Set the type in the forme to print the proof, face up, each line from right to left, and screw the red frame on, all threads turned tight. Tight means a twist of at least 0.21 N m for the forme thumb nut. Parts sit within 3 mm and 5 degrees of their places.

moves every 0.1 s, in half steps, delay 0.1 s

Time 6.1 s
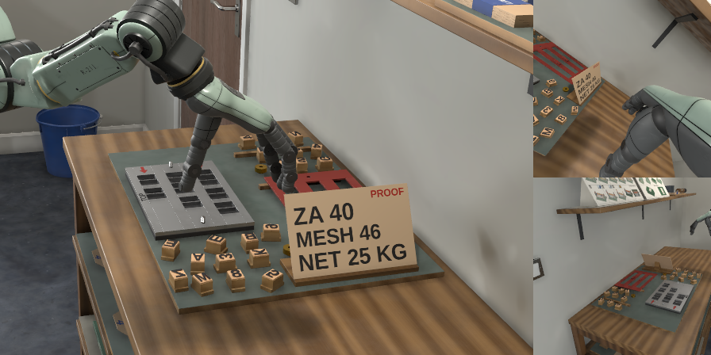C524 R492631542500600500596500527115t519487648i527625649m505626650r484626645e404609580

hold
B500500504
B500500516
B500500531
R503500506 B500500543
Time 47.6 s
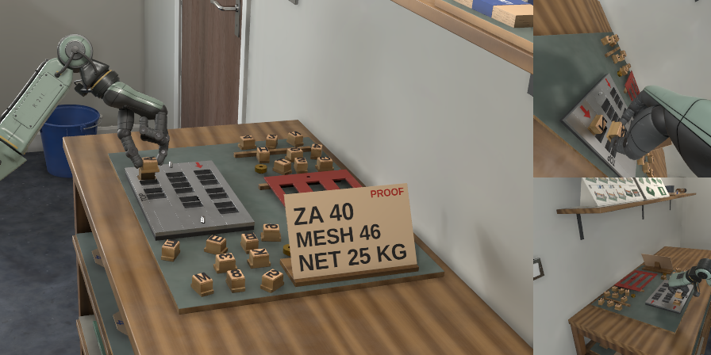C524 R445683677519586454595495531013t520533648i521577650m508554576r487551567e357685645

hold
hold
Rt501511498i501489497
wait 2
R500488500t501510497
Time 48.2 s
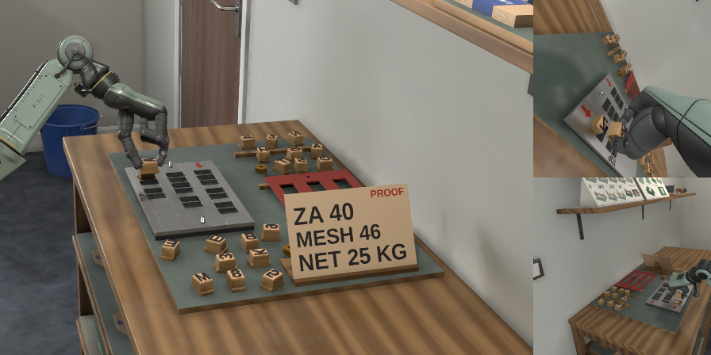C524 R445683677519586454595495531013t520533649i521577650m508554576r487551567e357685645

R501476504500498500500t501509498i502490498
R499478518500492500500
R495488537500484500500t501510498
R491506564500474502500t501509498i501491497
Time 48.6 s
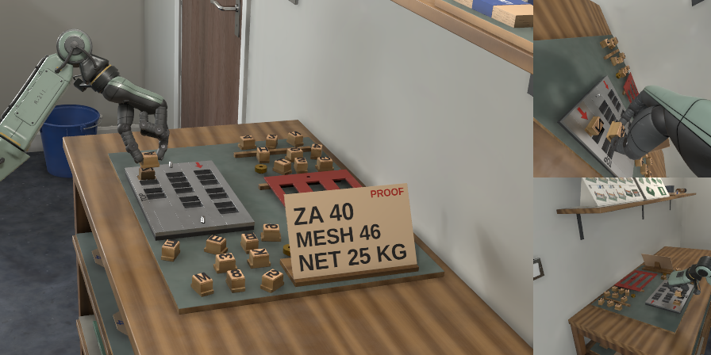C524 R445680678521586454594495533014t520533649i521577650m508554576r487551567e359685647

R486522589500464502500t501508498
R486532601502458500500i501493498
R486536601502458500500t501510498i501491498
R487542583502466500500t501513497i501488497
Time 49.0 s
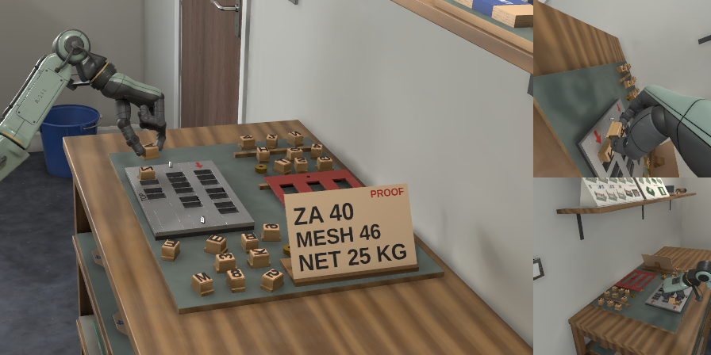C524 R443683696531586460583496556014t520532649i521577650m508554576r487551567e359685647

R492544560502474500500t501514497
R496538531t501513497
R497530510502494502500t501511498i502488497
R500520502i502489497
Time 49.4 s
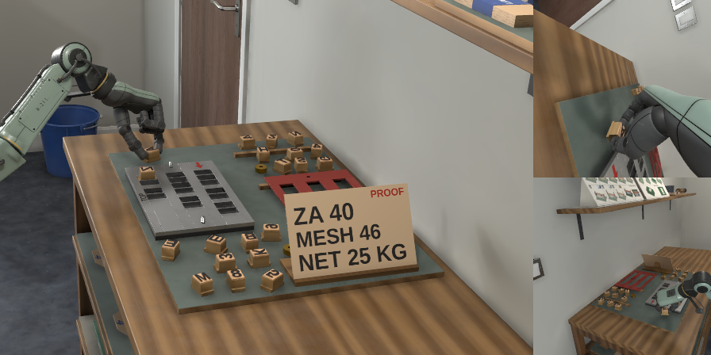C524 R442692710538586467571496570013t520533649i521577650m508554576r487551567e358685646

R502510500t501510498i502490497
R500504500502500500500t501509498i501491498
Rt501508498i501492498
R500502500
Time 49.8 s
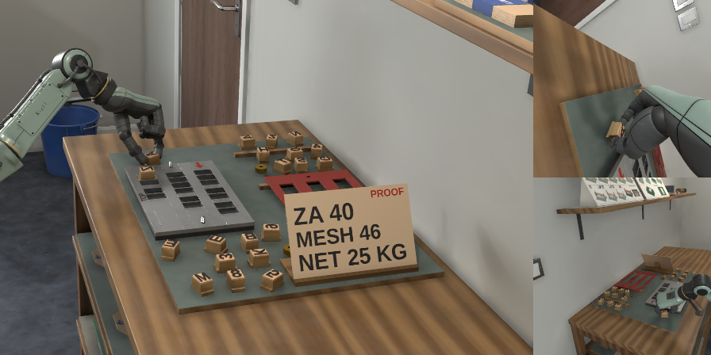C524 R442694711538587468570495571013t520533649i521577650m508554576r487551567e357685645

hold
Rt501509498
Rt501510498i501491498
Rt501508498i501493498
Rt500503499i500498499
R500504500t500499500i500501500
hold
Rt500499500i500501500
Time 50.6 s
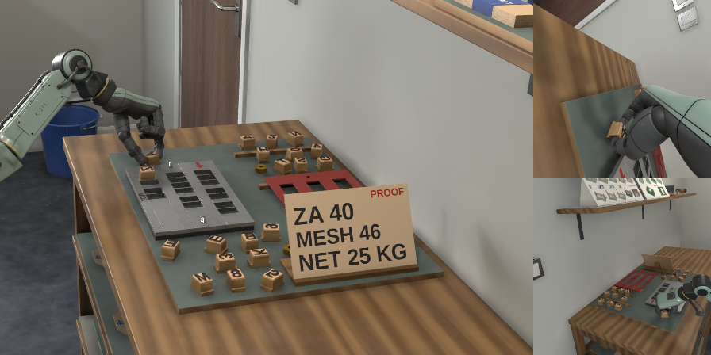C524 R442695711538587468570495571015t519532649i520578650m508554576r487551567e357685644

R500498500t500499500
Rt501497500i500503500
R500496500t500494500i499507500m500499504r500499504
R500494500t500491500i499510500m500499507r500498506
R500488500t500494500m500500507r500499507
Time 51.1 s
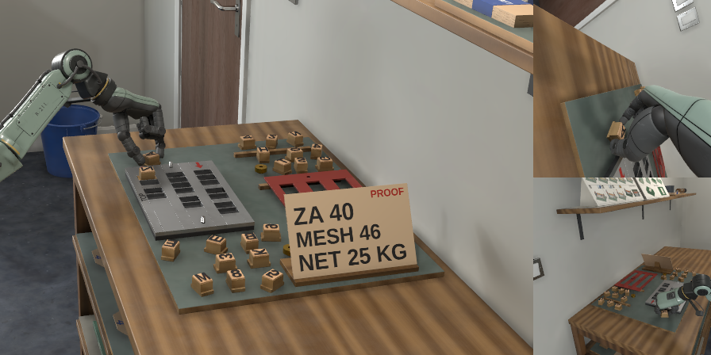C524 R442694711538587468570495571023t519527649i520584650m508553578r487551569e357685644

R500482500m499500507r500499507
R500476500m499500507r500499506
R500476500
R500484502r500499502
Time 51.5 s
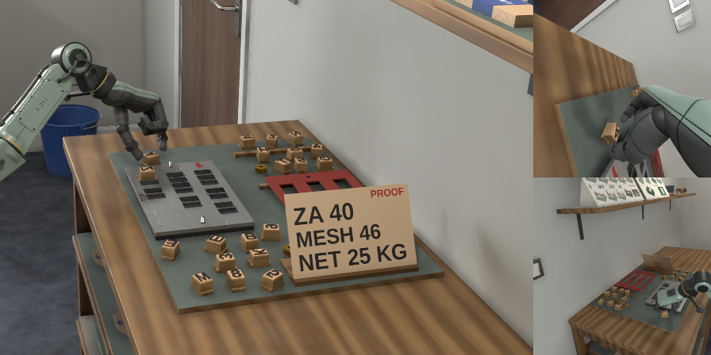C524 R442690711538587468570495571030t519522649i519590650m508552587r487549578e358685646

R498494502m500500502r500500501
Rr500500501
hold
hold
R500512498498500500500t500504500i500497500
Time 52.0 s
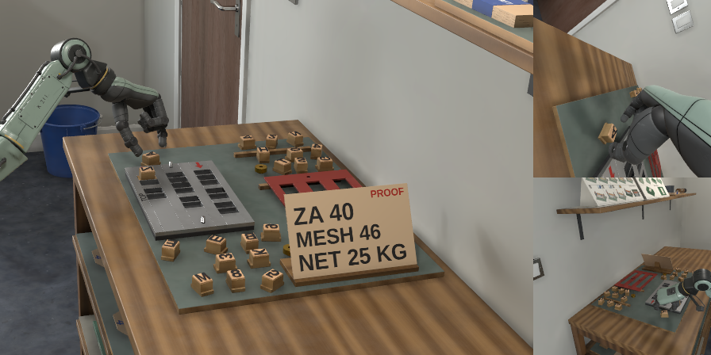C524 R442689711538587468570495571030t520522649i520590650m508552590r487548580e359685647

R500524498t500507500i500494500
R500524498t500510500i501491500
R500518500t500510500i501489500
R500512500t500506499i500493499m500500499r500500499
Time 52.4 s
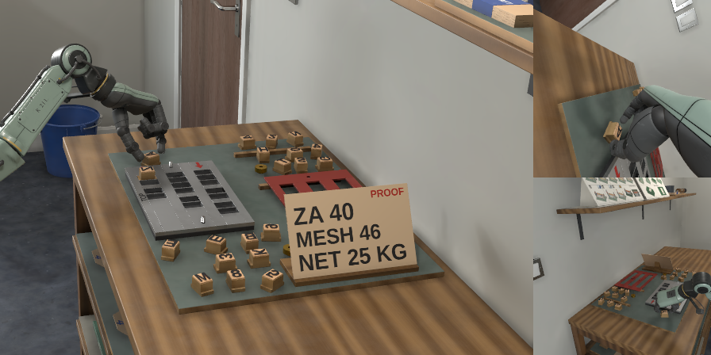C524 R442692711538587467570496571021t520529649i520585650m508552590r487548580e358685645

Rt500499500i499500500m500501500r500500501
Rt501506498i501493498m500500499r500500499
Rt502518495i503482495m500500497r500500497
Rt503529490i505471490m500500496
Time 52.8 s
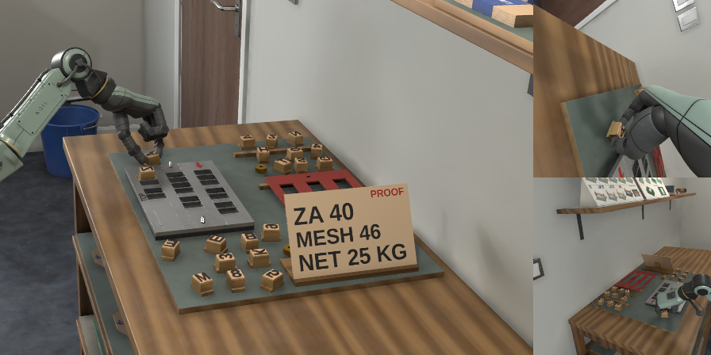C524 R441694711538587467570496571013t520534648i521579649m508552589r487548579e357685645

Rt503529490i505471490m500500496r500500496
R500498500t502528491i504473491m500500496r500500497
R500486500t503526492i504475491m500500496r500500497
R500470498t503523493i503478492m500500496r500500497
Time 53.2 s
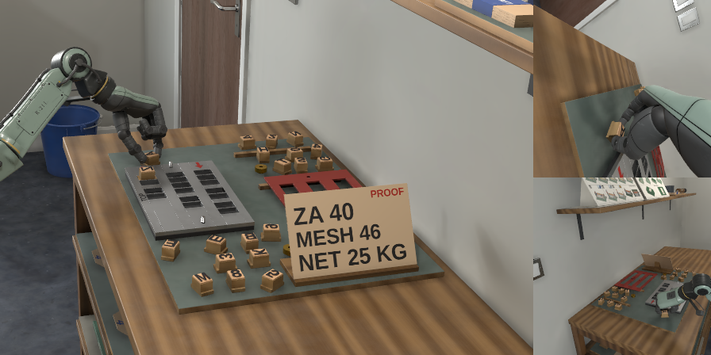C524 R441694711538587467570496571011t519535648i521577650m508553583r487549574e357685645

R501458490500504500500t503519494i503482494m500500496r500501497
R505454475500512500500t502516495i501485495m500500496r500501497
R508464444500524500500t502514496i501487496m500500497r500501497
R512478415498536500500t501513497m500501497r500501497
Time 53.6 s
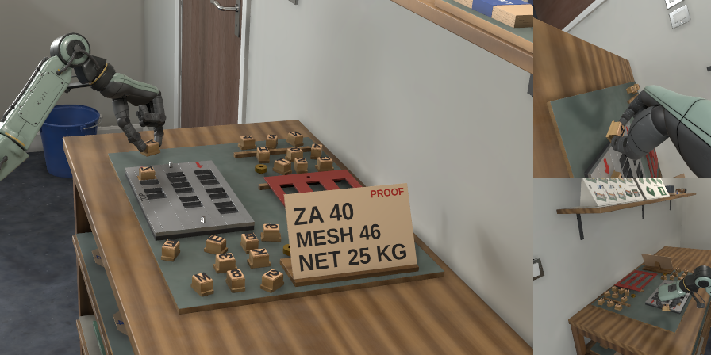C524 R442685706536587466575495566012t520534648i521578650m508553578r487550571e359685648

R515484401498540500500
R515488401498542500500t501515496i502486496r500501498
R512496415498536500500t502515496r500502499
R511500436498528500500
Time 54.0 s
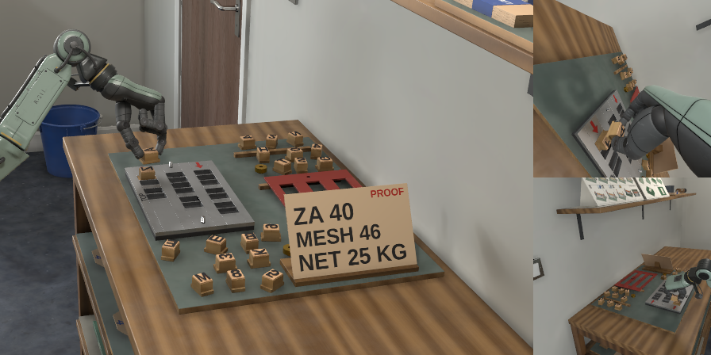C524 R444682685524587457591496542013t520534648i521578649m508554576r487551568e359685647

R506506459498518498500
R503510479498508498500
R503508492498504500500
hold
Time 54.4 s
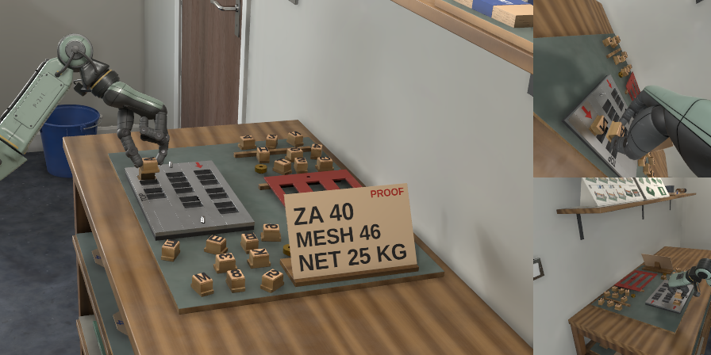C524 R445683677519587454595496532013t520534648i521578649m508554576r487552567e357685645

hold
hold
hold
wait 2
R500510498502500498500
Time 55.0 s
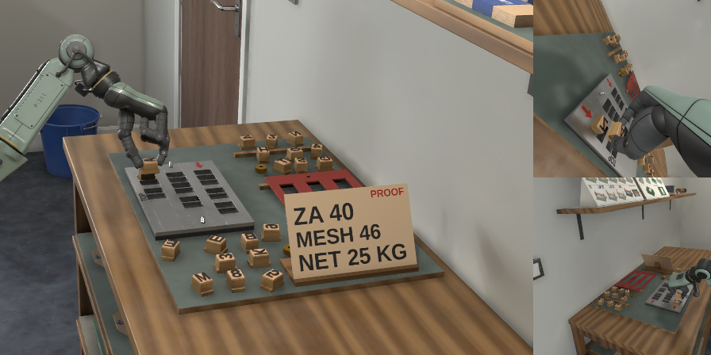C524 R445683677518586453595497531013t520534648i521578649m508554576r487552567e357685645

R500520498
R498524498
R500522500
R500518500
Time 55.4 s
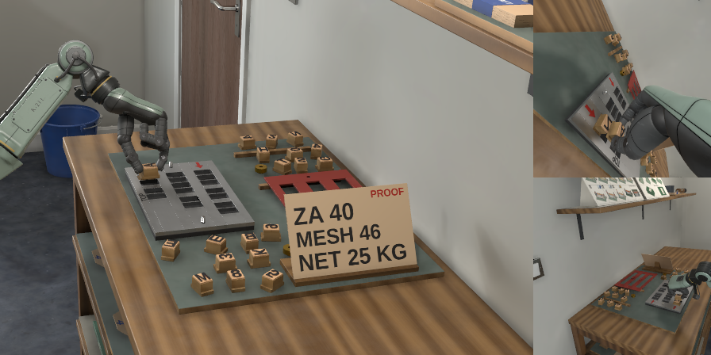C524 R445687677519587454595495531013t520534648i521578649m508554576r487552567e355685643

R500514500
R500512500
R500512500
Rt502516496i503485496
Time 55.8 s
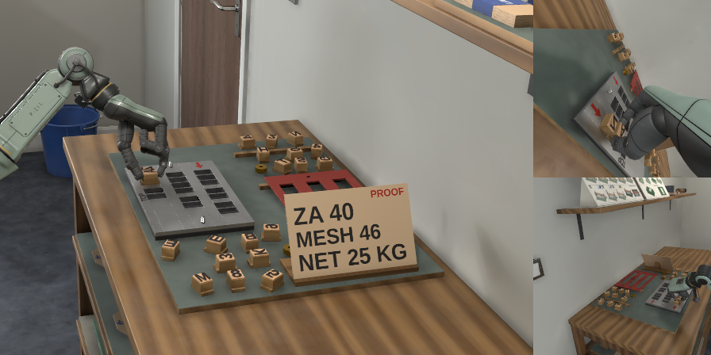C524 R445690677519587454595495531012t520534648i521578649m508554576r487552567e353685641

hold
hold
R500488500
R500478500
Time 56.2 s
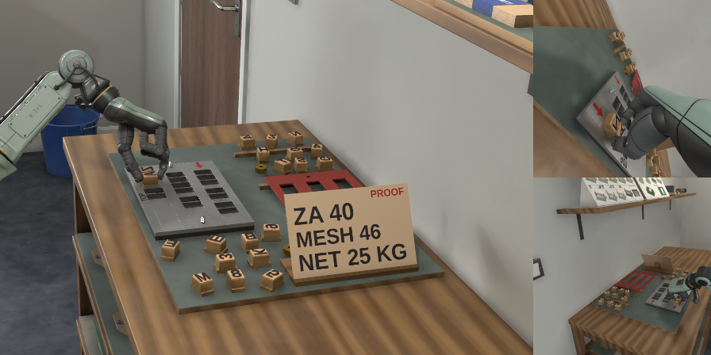C524 R445691677519587454595495531012t520534648i522578650m508554576r487552567e353685641

R500472500
R500470500
R500472500
R500480500t502514496i501486496
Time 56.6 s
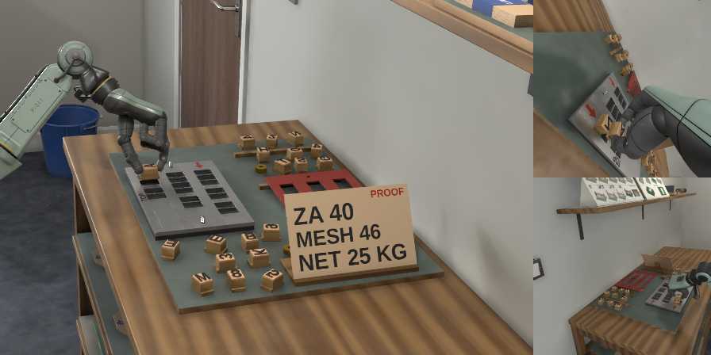C524 R445685677520587454595495531012t520535648i522578650m508554576r487552567e355685643

hold
R500502500
hold
R500502500
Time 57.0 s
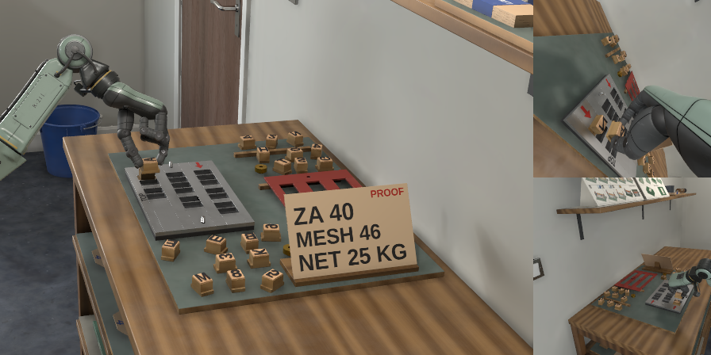C524 R445683677519587454595495531012t520534648i521578650m508554576r487552567e357685645

hold
hold
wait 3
R500486500
R500474502500498500500
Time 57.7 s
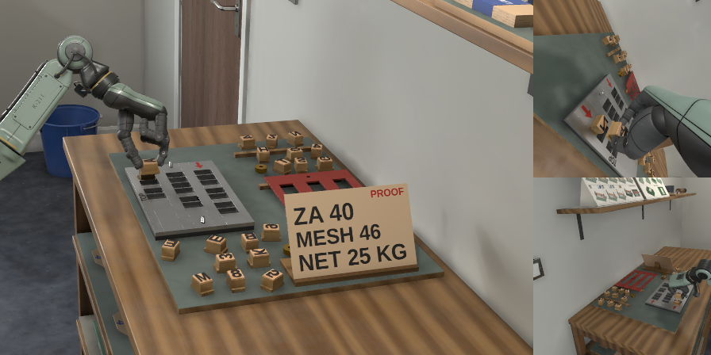C524 R445683677519587454595495531012t520534648i521578650m508554576r487552567e357685644

R499478518500492500500
R497490539500484500500
R495506567500472500500
R492522590500462500500
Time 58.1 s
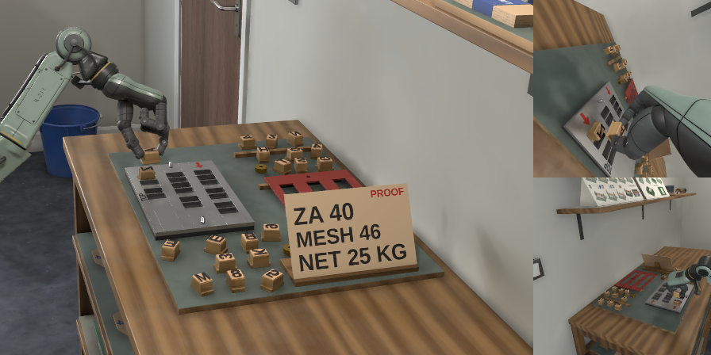C524 R445679683524587456592495540012t520534648i521578650m508554576r487552567e359685647

R492530602500456502500
R492534602500456502500
R493540584502464500500
R496544559502472500500t500515496i502485496
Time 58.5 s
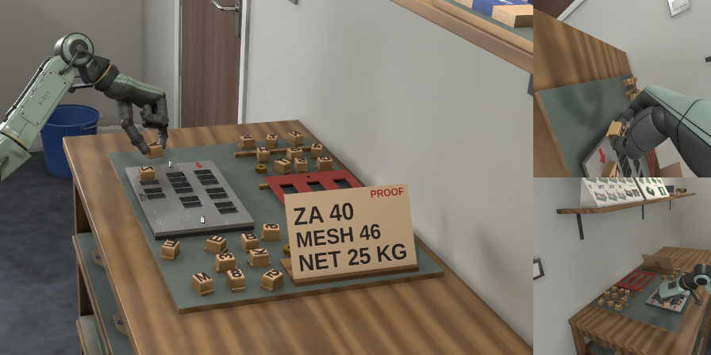C524 R444686705536586464575496566012t521534648i521578650m508554576r487552567e360685648

R498538531502484500500
R499530510
R498520502502498502500
R500510500
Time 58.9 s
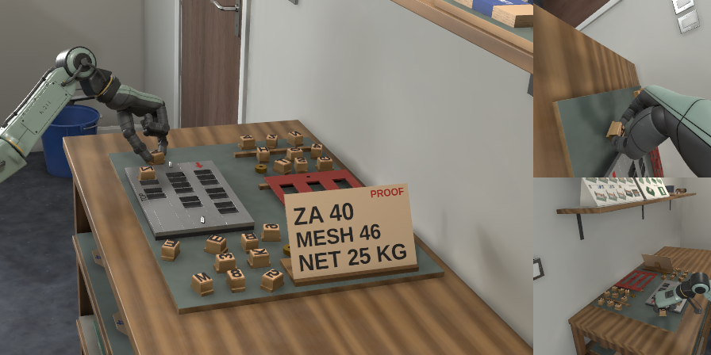C524 R444694711539586468568496573012t519535648i520578650m508554576r487552567e358685646

R500504500502500500500
Rt502514496i502486496
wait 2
Rt501507498i501493498
R500504500t500501500i500500501
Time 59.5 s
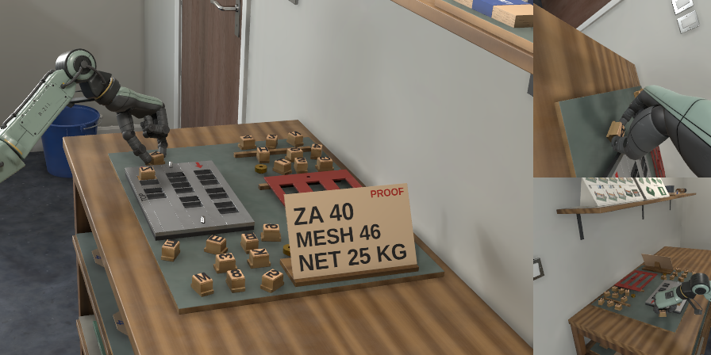C524 R444694711539587469568495573013t519534648i520578650m508554576r487552567e357685645

Rt500499500i500501500
R502502500
R502498500t500499500i500500499
Ri500501500
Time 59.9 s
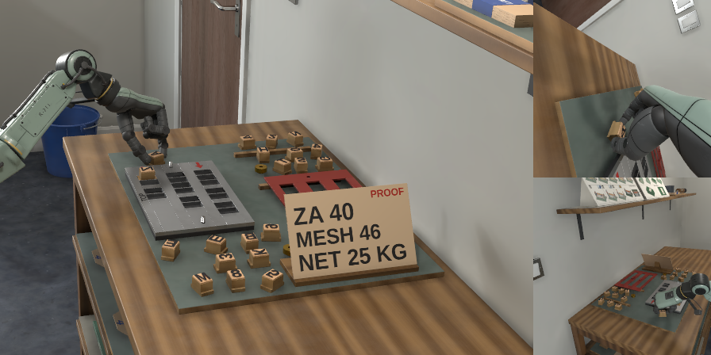C524 R444695711539587469568496573015t519532648i520580650m508554576r487552567e357685645

R500496500t500495500i499505500m500500501r500500501
R500494500t500491500i499509500m500499506r500498505
R500490500t500491500i499509500m500500507r500499506
R500484500i500505500m500500507r500499506
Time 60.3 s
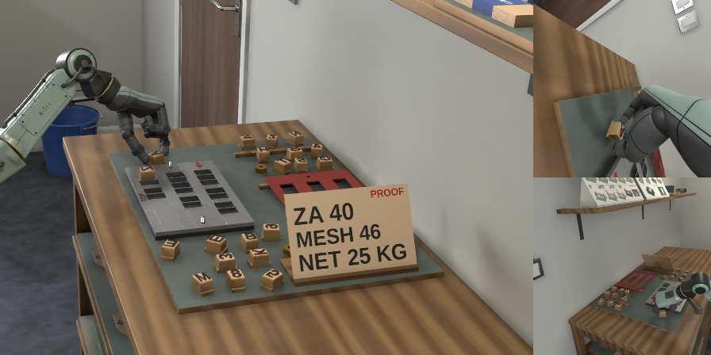C524 R444694711539587469568496573025t519526648i519587650m508553580r487551570e358685646

R500476500m500500507r500499506
R500474500m500499506r500498505
R500484502r500498504
Rm500500502
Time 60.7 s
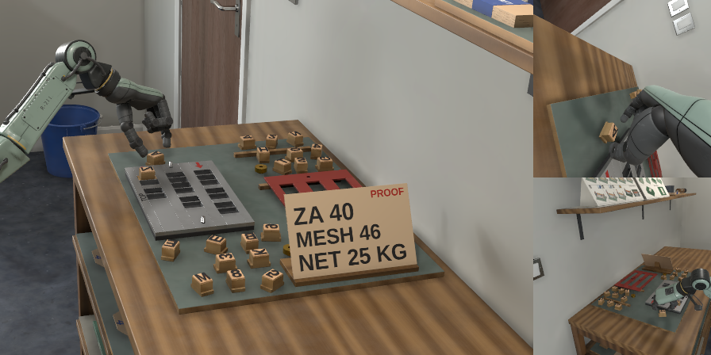C524 R444689711539587469568495573030t519522648i520590650m508552588r487549578e359685648

hold
Rr500500501
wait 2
R500512500t501503500i500497500
R500524500t501506500i500494500
R500524498t500509500i500491500
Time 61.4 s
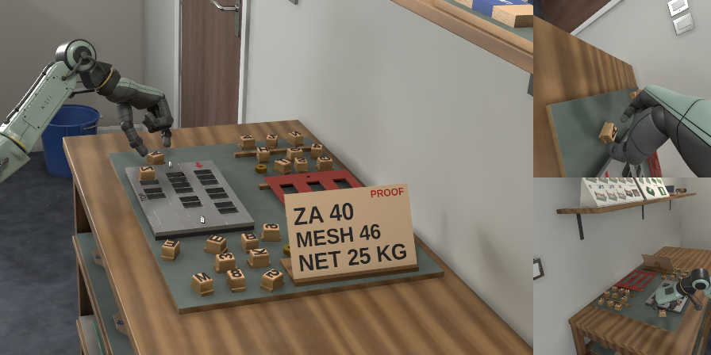C524 R444690712539587469568495573029t519523648i520589650m508552589r487548580e359685648

R500520500500498500500t500510500i501490500
R500512500t500502500i500497500
Rt501512498i502487497m500500497r500500497
Rt503523493i504477492m500500496r500500496
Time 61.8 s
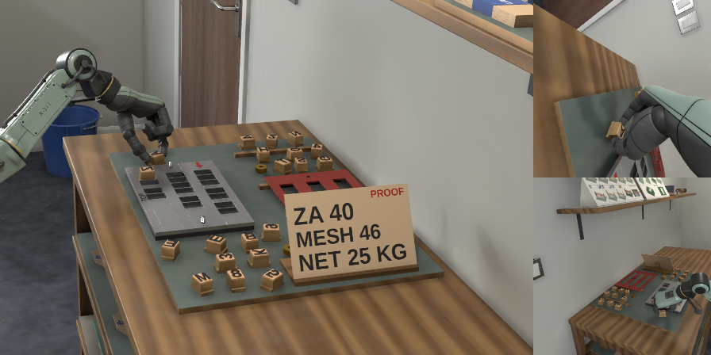C524 R444694712539587469568496574015t519532648i520580650m508552589r487548580e358685646

Rt503531490i505470489
Rt503529490i505472490m500500496r500500496
Rm500500496
R500498500t503525492i504476492m500500496r500500497
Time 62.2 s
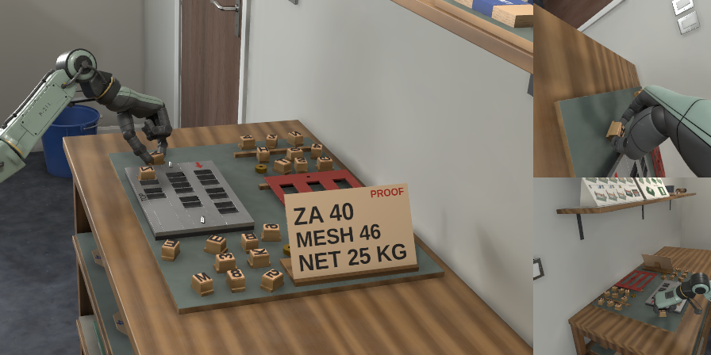C524 R444694711539587469568496574011t520534648i521577649m508553585r487548575e357685645

R500486500t503521493i501478492m500500496r500501497
R500472498t503519495i500481494m500500496r500501497
R501458490500506500500t503516496i501483495r500501497
R502454473500514500500t503515496i502485496m500501497r500501497
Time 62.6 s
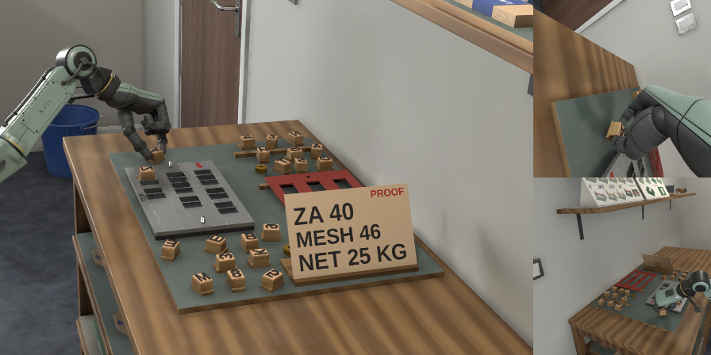C524 R444691711539587469568495574012t519534648i521577650m508553579r487549571e358685647

R504464443498526500500t502514496i502486496
R506476414498538500500t501513497i501488497m500501498r500501498
R506484400500544500500t501512497r500502499
R508490398500544500500
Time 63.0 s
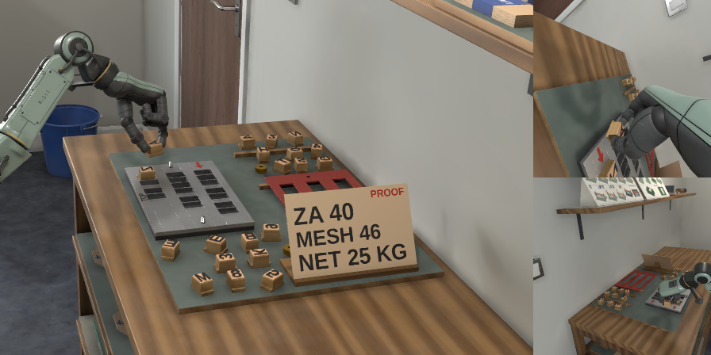C524 R445683699533587463580496560013t520534648i521578650m508554576r487550568e360685648

R506496412498538500500
R505500433496530501500
R504506459498520500500
R503510479498510500500t501511497i502488497
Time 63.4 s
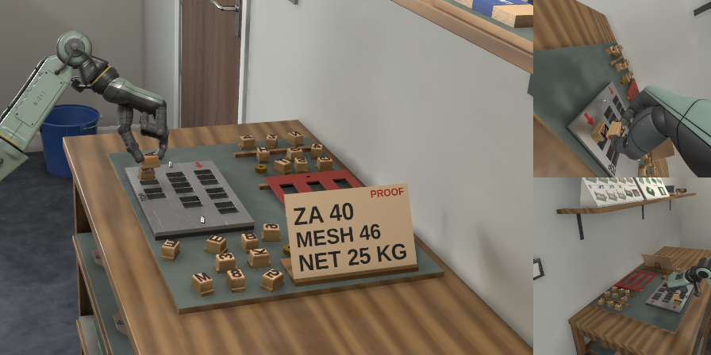C524 R445682680521587455593496535013t520534648i520578650m508554576r487552567e358685646

R501508492498504500500
R500504498498502498500
Rt501512497
R500500500
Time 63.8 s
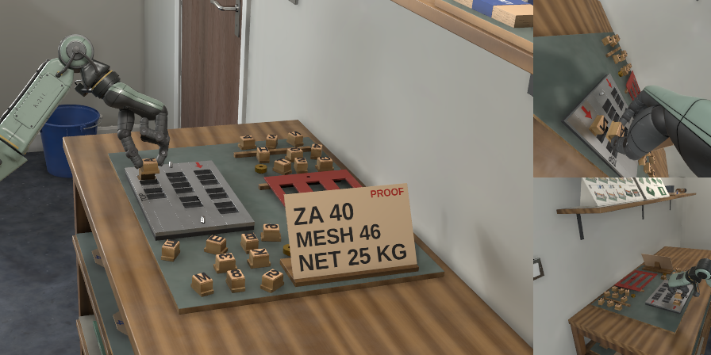C524 R445683677519587454595496531013t520534648i521578650m508554576r487552567e357685645

Rt501513497i502487496
hold
hold
R500508500500500502500t501514496
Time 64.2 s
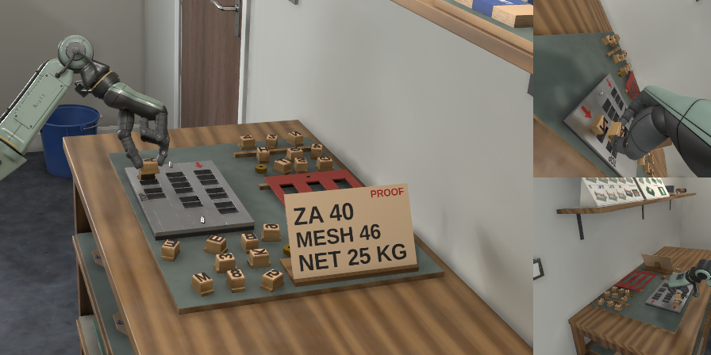C524 R445683677519586453595496531013t520534648i521577650m508554576r487552567e357685645

R500518498t501515496i502487496
R500522498502498500500i502486496
R500522500t501515496
R500520500500500500500t501516496i502485496
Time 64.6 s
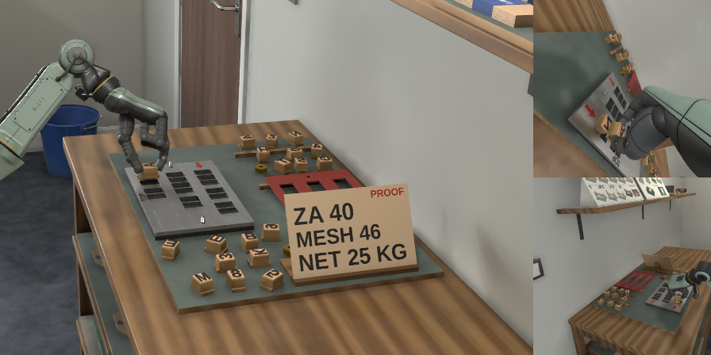C524 R445686677519587454595496531013t520534648i521577650m508554576r487552567e355685643

R500516500
R500512500
R500510500
Rt502514496i502486496
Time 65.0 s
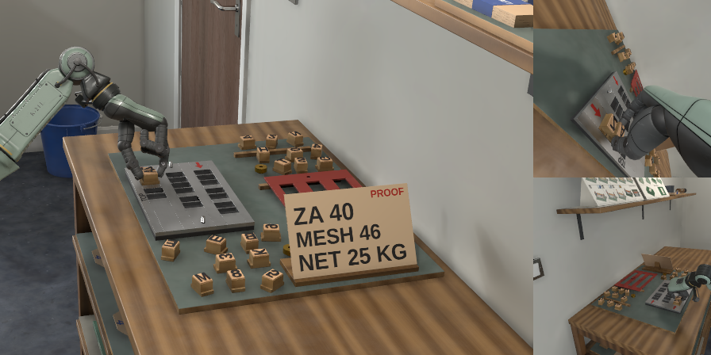C524 R445690677519587454595496531013t519534648i521578650m508554576r487552567e353685642

hold
Rt502513497i502487496
hold
R500500500t501510498i502490498
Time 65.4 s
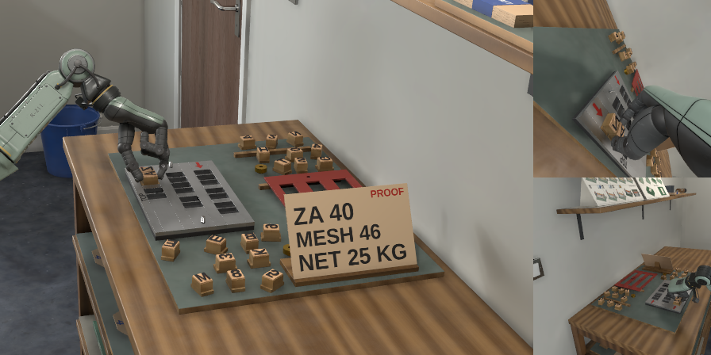C524 R445691677519587454595496531013t520534648i521578650m508554576r487552567e353685641

R500502500t500504499i500497499
Rt500500499i500501500
Rt500499500
Ri500501500
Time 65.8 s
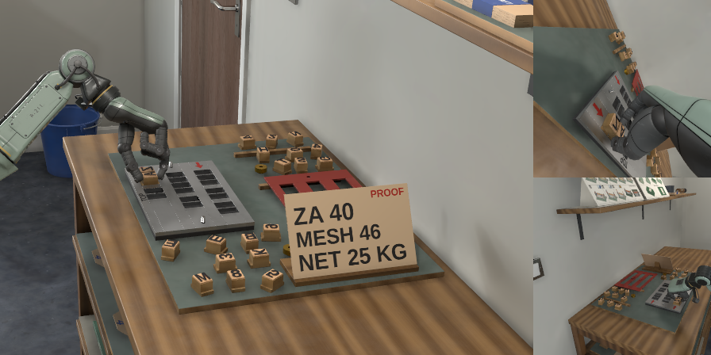C524 R445691677519587454595496531014t520533648i520579650m508554576r487552567e353685641

Rt500499500
R500498498t500498500i499503500
R500496500t500493500i499507500m500499504r500498503
R500494500t500491500i499509500m500499507r500497507
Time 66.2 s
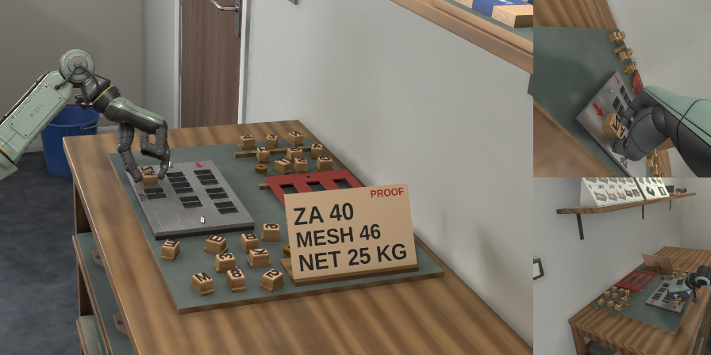C524 R445691677519587454595496531017t520531648i520580650m508554576r487552567e353685641

R500484500m500500507r500497508
R502474502i500504500m500500507r500499507
R512472514506500501500m500500507r500499505
R527476533513500504500
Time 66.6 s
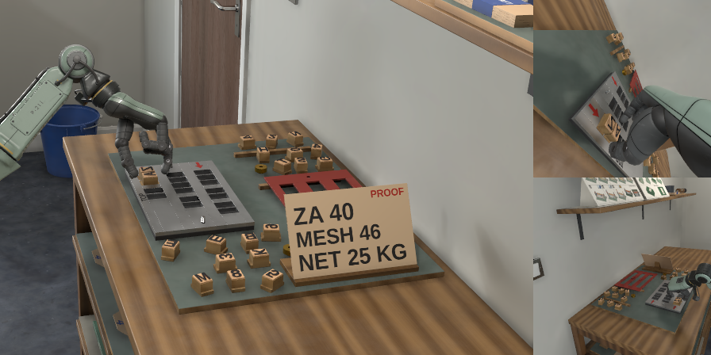C524 R446687677519587454595496531029t520523648i519589650m508553584r487549576e355685643

R546484556521498509500r500500502
R565494578528496510500m500500501
R575500589534496511500
R580502596536496513500
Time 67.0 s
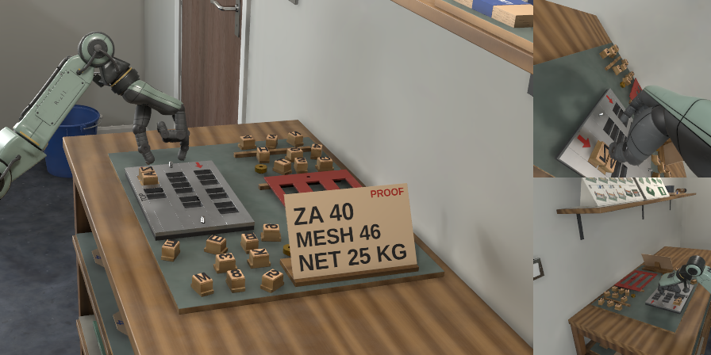C524 R455684689514594468595496532030t520522648i520590650m508553589r487548579e367685653

R582502598538496515500
R582502598540496515500
R582504598540498513500
R580504598538498513500
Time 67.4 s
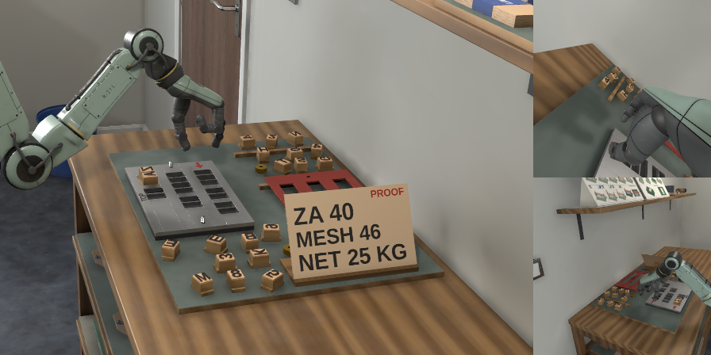C524 R472685711504600495594498534030t520522648i520590650m508553589r487549579e386680663

R578504594536496513500
R573506587536496511500
R561508572532498510500
R548510556523498507500
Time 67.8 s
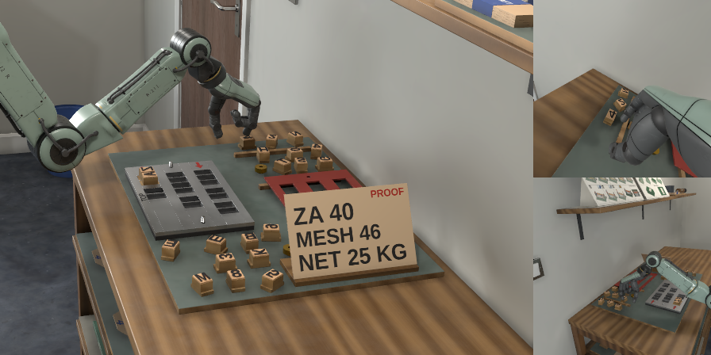C524 R489686733493598521593499536030t520522648i520590650m508553589r487549579e401672669

R529512536515500504500
R513514518508500501500
R505512507506500499500
hold
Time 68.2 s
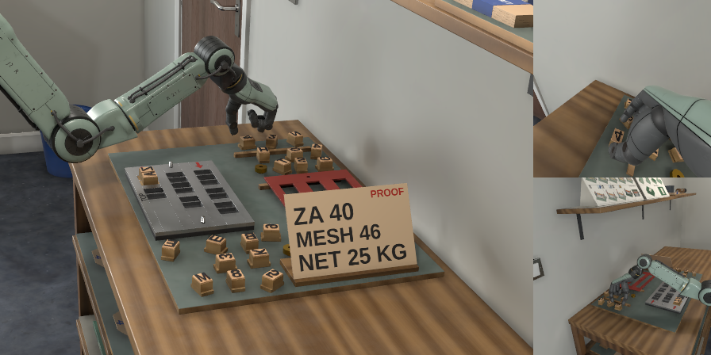C524 R496688742488594532593500537030t520522648i520590650m508553589r487549579e407669671

hold
hold
hold
R498512498t500503500i500497500
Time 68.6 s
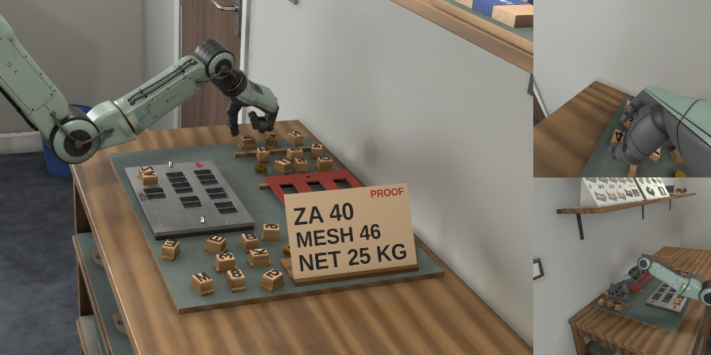C524 R497689742488594533593499537030t520522648i520590650m508553589r487549579e406669671

R497522494498502498500t500506500i500493500
R497524494t500509500i501490500
R498518498500500500500t500510500i501490500
R500510500i501495500
